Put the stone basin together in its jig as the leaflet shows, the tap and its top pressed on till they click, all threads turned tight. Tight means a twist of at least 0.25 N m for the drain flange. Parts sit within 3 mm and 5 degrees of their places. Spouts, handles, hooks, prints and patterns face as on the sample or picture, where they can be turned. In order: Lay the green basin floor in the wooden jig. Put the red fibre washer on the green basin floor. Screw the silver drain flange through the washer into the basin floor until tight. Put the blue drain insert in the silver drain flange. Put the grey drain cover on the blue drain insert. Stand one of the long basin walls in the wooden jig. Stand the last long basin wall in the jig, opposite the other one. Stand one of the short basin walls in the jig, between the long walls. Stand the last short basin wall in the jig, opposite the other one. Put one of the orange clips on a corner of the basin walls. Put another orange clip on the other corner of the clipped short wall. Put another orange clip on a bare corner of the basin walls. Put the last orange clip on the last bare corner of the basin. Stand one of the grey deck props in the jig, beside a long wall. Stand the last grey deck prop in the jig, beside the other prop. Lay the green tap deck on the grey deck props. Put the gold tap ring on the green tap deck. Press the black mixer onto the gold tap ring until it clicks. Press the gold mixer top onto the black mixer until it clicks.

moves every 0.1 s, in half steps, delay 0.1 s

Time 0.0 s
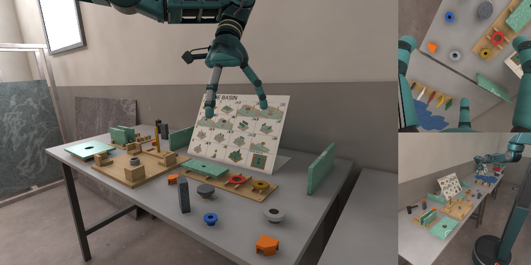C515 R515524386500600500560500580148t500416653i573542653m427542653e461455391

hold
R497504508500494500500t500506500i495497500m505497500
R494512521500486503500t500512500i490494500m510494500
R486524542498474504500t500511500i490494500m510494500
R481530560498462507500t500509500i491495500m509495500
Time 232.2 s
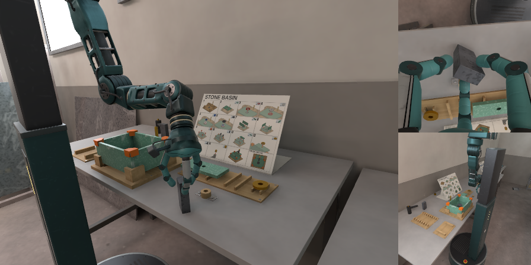C515 R483576390491599506477493597041t500471653i525514652m475514652e430513442

Rt500512500i490494500m510494500
Rt500512500i490494500m510494500
Rt500503498i497498498m504497497
Rt500508495i489494493m512493493
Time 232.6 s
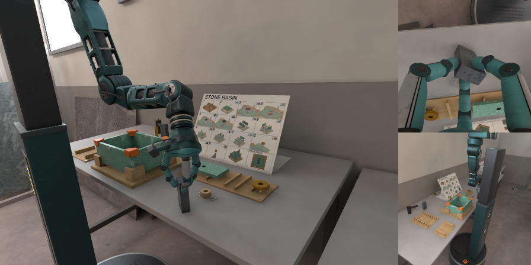C515 R483575390491599505477493597024t500482654i519511654m482511654e430513442

Rt500510493i484491490m517491489
Rm516491491
Ri485492492
Rt500508496
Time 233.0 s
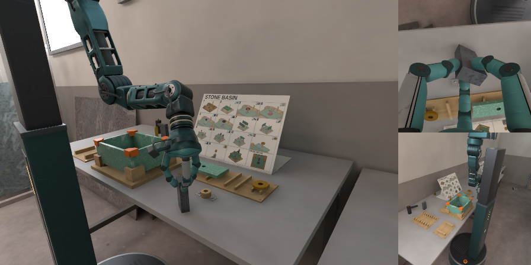C515 R483576390491599506477492597022t500483651i518510652m482510652e430513442

Ri485492492
Ri485492492
hold
R500488500
R500470500i485493492m516492491
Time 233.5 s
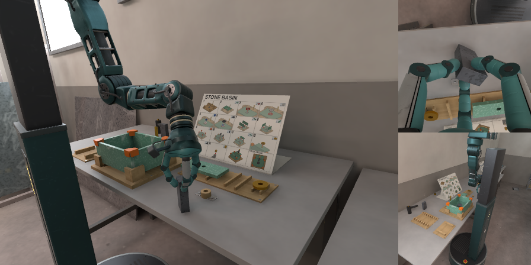C515 R483575390491599506477492597022t500483651i518510652m482510652e430513442

R502458514500496500500i485493492m516492491
R503456541498486499500i485493492m516492491
R505462575500476497500t500509496i483492491m519491490
R508466602498466496500t500511495i481491489m521490488
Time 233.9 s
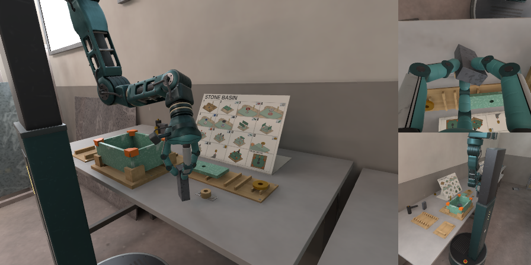C515 R483567398492600504468494594022t500483651i518510652m482510652e426514446

R511470619498460496500t500513494i479490488m523489487
R509474629498456496500i479490488m523489487
R507480631500456497500t500512494i479490488m523489486
R505486631500454497500i479490488m523489486
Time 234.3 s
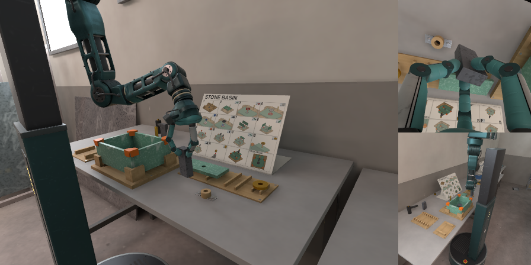C515 R485561423494600499441497581021t500484651i517510651m483510652e416516455

R501492633500454497500i479491488m523489486
R497498635498452496500i479491488m523489486
R493502633498452496500i478491488m523489486
R490506635498452499500i478491488m523490486
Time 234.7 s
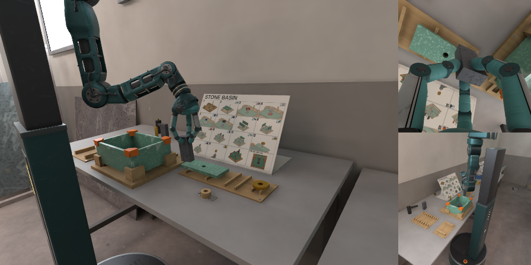C515 R485561451497600495417501556021t500484651i517510651m483510652e407516456

R483508633497450500500i478491488m523490486
R477510631496450499500i478491488m523490486
R469510630496448499500i478491488m523490487
R461508630494446501500t500511495i478492488m523490487
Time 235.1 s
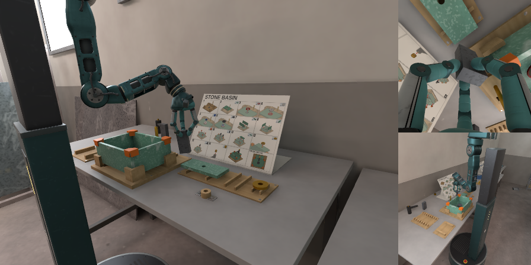C515 R481562475500600490404503527021t500484651i517510651m483510652e406516455

R450506624493444503500i478492488m524490486
R440504622492442504500i478492488m524490486
R425502609490440507500i478492488m524490486
R410500595489436509500i478492488m524490486
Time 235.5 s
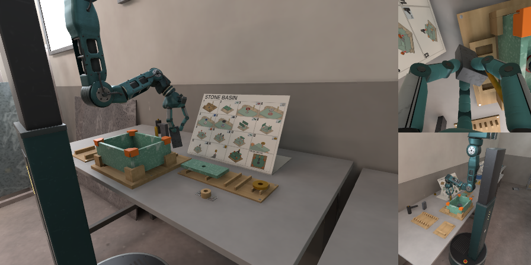C515 R468563502504599483402500481021t500484651i517510651m483510652e409516456

R399500573486436510500i478492488m524491486
R395500548485438511500i477492488m524491486
R403500526486444512500i477492488m524491486
R415502513488454513500i477492488m524491486
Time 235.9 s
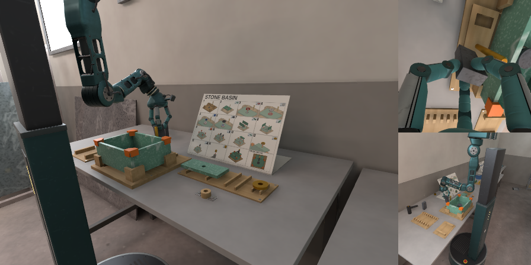C515 R447563513506597475420490441021t500484651i517510651m483510652e409516455

R438508505490468510500i477493488m524491486
R464522502494482505500i477493488m524491486
R486524500498492503500i477493488m524491486
R496512499t500510495i477493488m524491486
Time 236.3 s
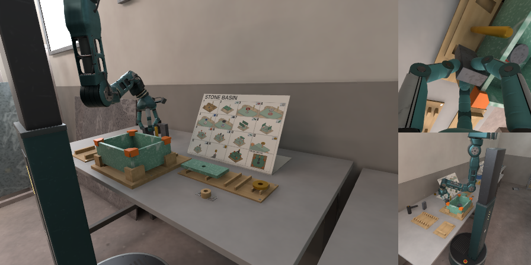C515 R438567514507595471431484430021t500484651i517510651m483510652e409516454

Ri477493487m525491486
Ri477493487m525491485
R500498500499500502500i477493487m524491486
Ri477493487m524491486
Ri477493487m524491486
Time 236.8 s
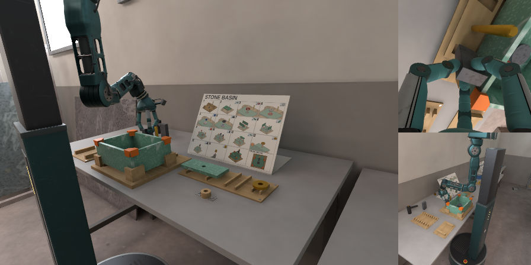C515 R438567514506595471431483430021t500484651i517510651m483510652e409516454

R500500503500502503500i477493487m524491486
R504500505501504506500i477493487m524492486
R505504506501506506500i476493487m524492486
R503508502t500509496i476493487m524492486
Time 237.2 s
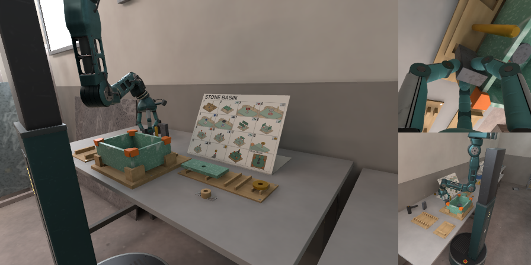C515 R438567514503596471430481431021t500484651i517510651m483510652e409516455

R500510500i476493487m525491486
R498510499i476493487m525491486
R499508502i476493487m525492486
R501504506i476493487m524492486
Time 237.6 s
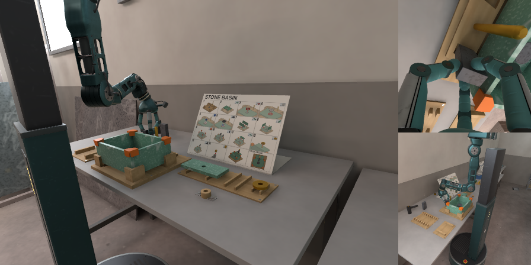C515 R438570514502596471429481432021t500484651i517510651m483510652e409516455

R500500507i476493487m524492486
R501500506i476493487m525492486
R502500501503500502500i476494487m525492486
R503502495508500503500i476494487m525492486
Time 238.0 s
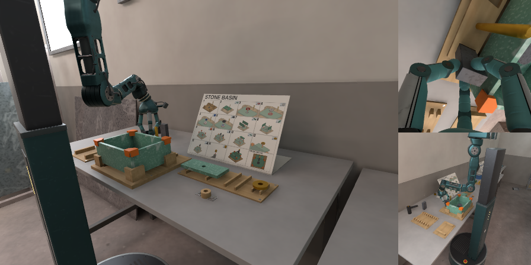C515 R438570516502596471429481432021t500484651i517510651m483510652e409516456

R503502490512500504500i476494488m525492486
R501502488514500505500t500509496i477494488m525492486
R503502490514500505500i476494488m525492486
R504504488512500504500i476494488m525492486
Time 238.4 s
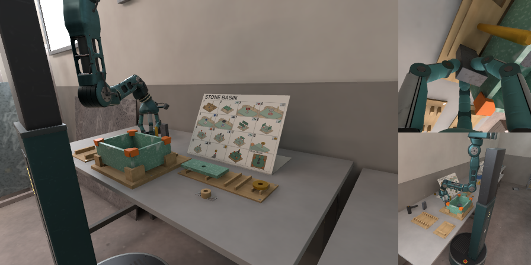C515 R439571514499598479430484430021t500484651i517510651m483510652e407516450

R504504488512500504500i476494488m525492486
R504504488512500504500i476494488m525492486
R503504490510500503500t500508496i476494487m525492485
R502504494506500502500i476494487m525492485
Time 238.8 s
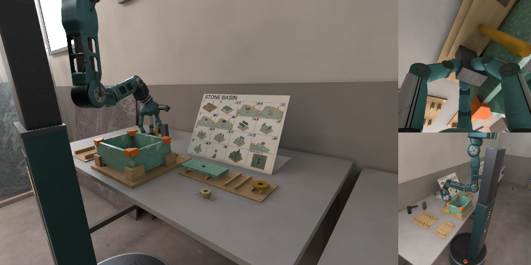C515 R439572512496599488430489429021t500484651i517510651m483510652e405515444

Ri476494487m525492485
R499502502t500508497i477495488m525492486
Ri476495488m525492486
Ri476495488m525492486
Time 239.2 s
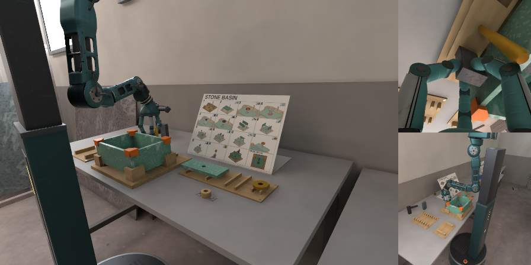C515 R439572511496599490430490429021t500484651i517510651m483510651e404515444

Ri476495488m525492486
Rt500504498i487496494m515495493
R500502500t500501500i499500500m502499500
Rt500499500i501500500m499500500
Rt500498500i501500500m499501500
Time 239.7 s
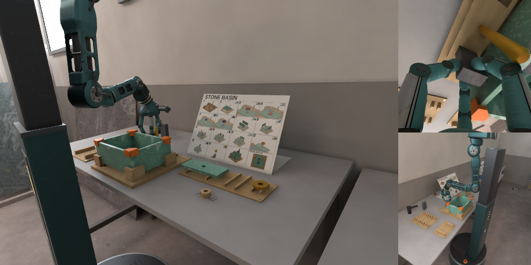C515 R439572511496599490430490429023t500483652i519511652m482511652e404515444

Rt500497500i501501500m499501500
Rt500497500i501501500m498501500
Rt500496500i503502499m497502499
hold
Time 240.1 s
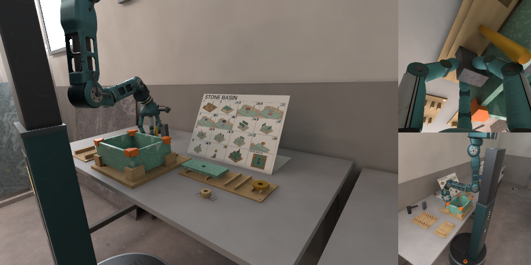C515 R439573511496599490430490429029t500479652i521512651m480512652e404515444

Rt500496500i502501500m499501500
Rt500497501i500500501
Rt500497501i500500501m500500501
R500490500t500495501i503501501m497502501
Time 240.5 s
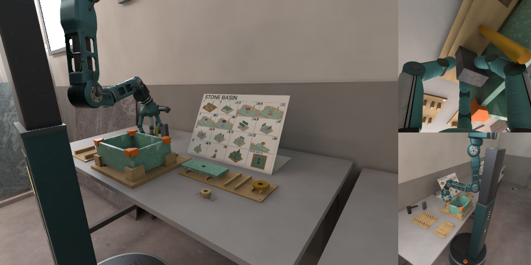C515 R439573511496599490430490429034t500475652i522513652m478513652e404515444

R500472500
R500460507500506500500
R499458519500518497500
R496468537499534494500t500499500
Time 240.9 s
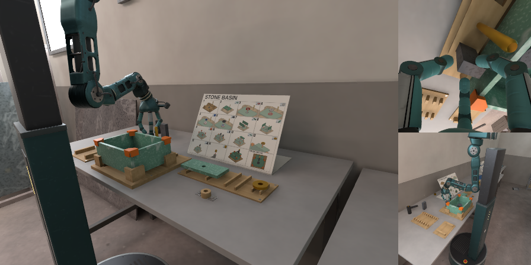C515 R439566513496599490426490433041t500471653i525514652m475514653e405516446

R493486554500552493500
R493502569500566493500
R493510571500572493500
R492516570501574491500
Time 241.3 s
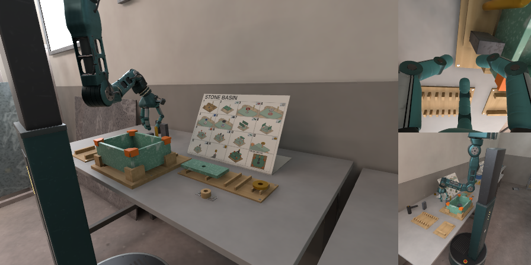C515 R438565526497600492405495470042t500471653i525514652m475514653e411516461

R491520567501574491500
R492522566503572492500
R493526561505572493500
R495528558505574493500
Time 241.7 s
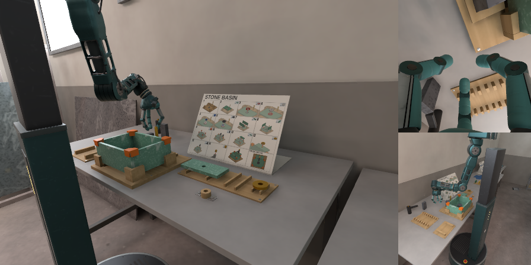C515 R436570539499600494403500523042t500471653i525514652m475514653e412513481

R496528554503574495500
R494526550503572495500
R493524544505572496500
R495518538505574496500
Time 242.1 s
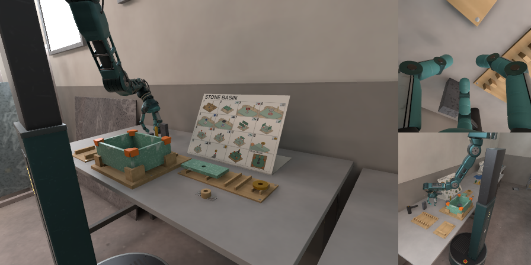C515 R435575550501600497428502569042t500471653i525514652m475514653e415505500

R496512534505574496500
R496506529505574496500
R496502527505572496500
R495496524506574499500
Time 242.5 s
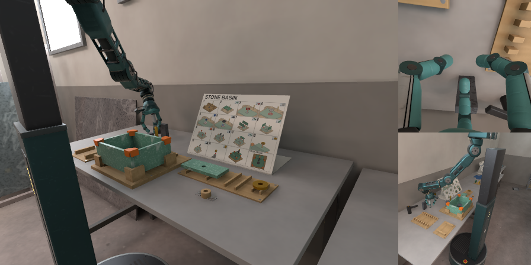C515 R434577557503600500473501596042t500471653i525514652m475514653e418494513

R497492522506574499500
R499488519503572500500
R500484517503572500500
R503480517503574500500
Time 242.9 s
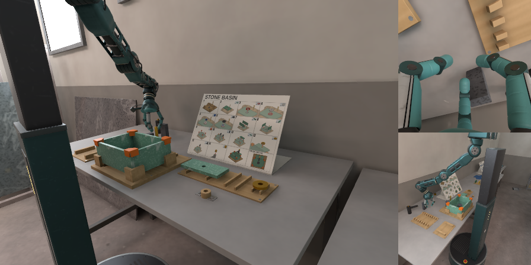C515 R433575561504600501519498598042t500471653i525514652m475514653e422488519

R504480515503574500500
R506478516503572500500
R507478515503572500500
R511476515501574498500
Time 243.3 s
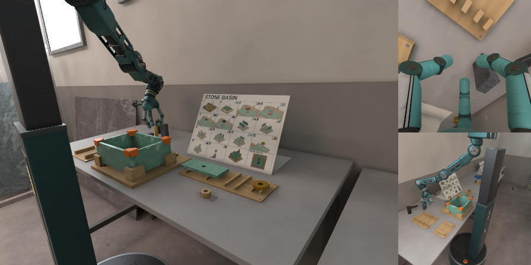C515 R434571564505600501566496575042t500471653i525514652m475514653e426488518

R512480514501574498500
R516482516501574498500
R517484517501572498500
R519486518502572497500
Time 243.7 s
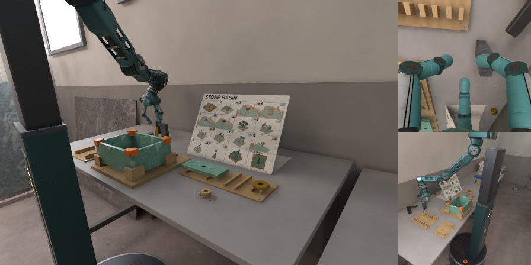C515 R437566568506600498597495524042t500471653i525514652m475514653e430492513

R519490518502574497500
R522494518501574496500
R526494519501572496500
R524498517502570494500
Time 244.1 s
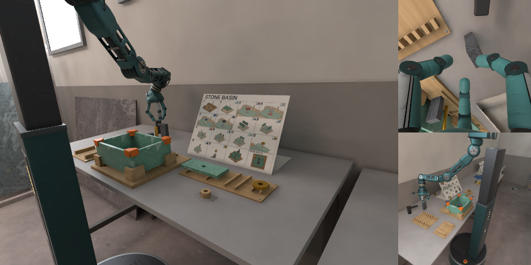C515 R441564571507600495597492478042t500471653i525514652m475514653e430495510

R523502516502566494500
R520508514502554497500
R511518508502534497500
R505522503501516498500
